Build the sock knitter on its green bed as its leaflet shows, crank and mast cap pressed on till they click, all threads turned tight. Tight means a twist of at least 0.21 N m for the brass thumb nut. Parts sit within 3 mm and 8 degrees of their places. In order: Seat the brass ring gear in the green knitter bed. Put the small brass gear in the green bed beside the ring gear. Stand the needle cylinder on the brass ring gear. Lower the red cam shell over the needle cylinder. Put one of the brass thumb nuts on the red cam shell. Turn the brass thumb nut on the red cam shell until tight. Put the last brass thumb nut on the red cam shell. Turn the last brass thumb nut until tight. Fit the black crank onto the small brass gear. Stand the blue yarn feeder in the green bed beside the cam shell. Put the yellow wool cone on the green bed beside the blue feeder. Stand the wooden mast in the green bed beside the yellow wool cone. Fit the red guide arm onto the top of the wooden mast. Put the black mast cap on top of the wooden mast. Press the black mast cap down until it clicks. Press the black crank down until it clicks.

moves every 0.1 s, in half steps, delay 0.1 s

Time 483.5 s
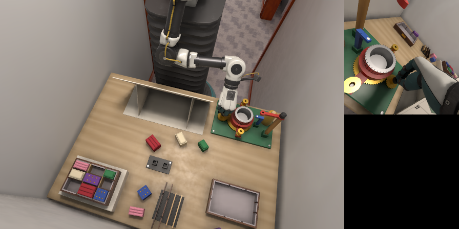C564 R560720360493600500488499401000t515543623i523548624m505547624r490542561l479540555e492678416

R498536504t506535479i495483491
Rr500501497l500501498
Rl500501498
R499536506
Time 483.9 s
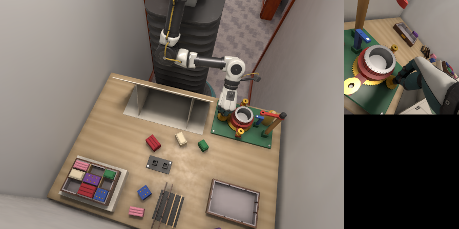C564 R560720360493600499488498401000t514545623i523546624m506546623r490542557l478542552e493678416

Rr500501499
hold
R499528506
R499518506
R499508506
R499498506
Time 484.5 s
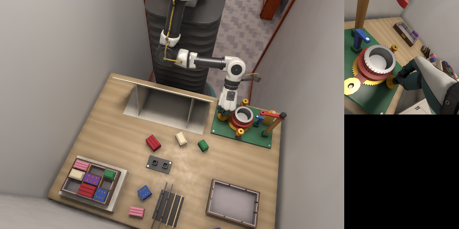C564 R560720360493600500488499401000t514545623i523546624m506546623r490543556l478542551e493678416

R500486509
R503478508
R502480505
hold
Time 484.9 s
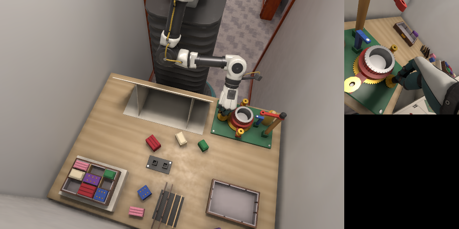C564 R560717361492600501488500401000t515546622i524547624m506547623r490543556l478542551e492678416

hold
hold
R504478502
R505458504t504529482i495486492m498488491r500501499l500500499
R509438510t502519489i498493496m499494496r500499501l501499501
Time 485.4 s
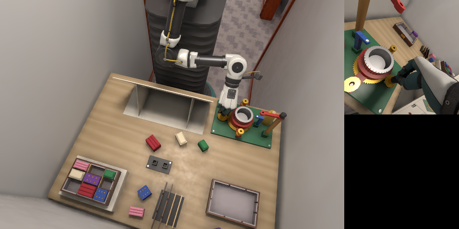C564 R560716361492600501488500401000t515546622i524547624m506547623r490543556l478542551e492678415

R515428520t500502497i500502499m499504500r500498504l501497503
R522422534t499477502i501520502m499523503r500497509l501497507
R527426542t498484502i501516502m500514503l500499504
R524440539t499478502i501518501m501519502l500500503
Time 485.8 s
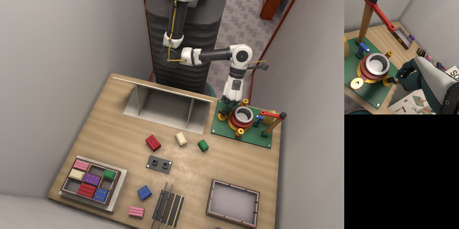C564 R562702364492600501488500401000t515544621i525554625m504553624r490541560l478539554e498679416

R518456530t500477501i500521500m501521500r500500502l500500502
R508476517i499518500r500500502
Rl501500502
R500498500i499503499
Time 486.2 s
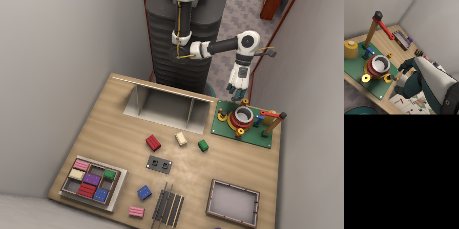C564 R566693370492600501488500401051t514514624i526580626m505581626r490540565l478539558e508682423

Rm500500499
Rt501500500i499499499m501499499
hold
hold
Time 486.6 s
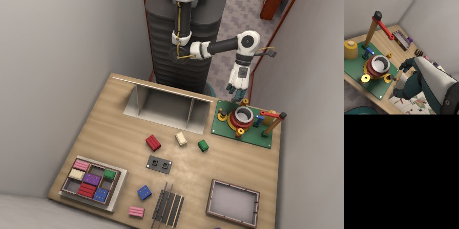C564 R566693370492600501488500401058t514510624i525583625m506583625r490540566l479539559e508682423

hold
hold
hold
hold
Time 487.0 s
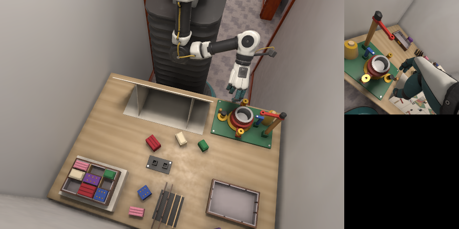C564 R566693370492600501488500401057t515510624i524583625m506583625r490540566l479539559e508682423

hold
hold
hold
hold
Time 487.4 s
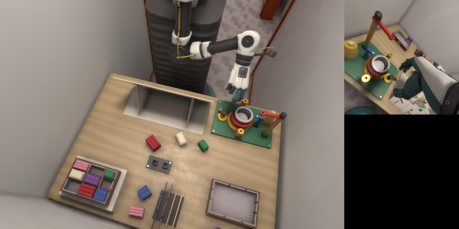C564 R566693370492600501488500401057t515510624i524583625m506583625r490540566l479539559e508682423

done
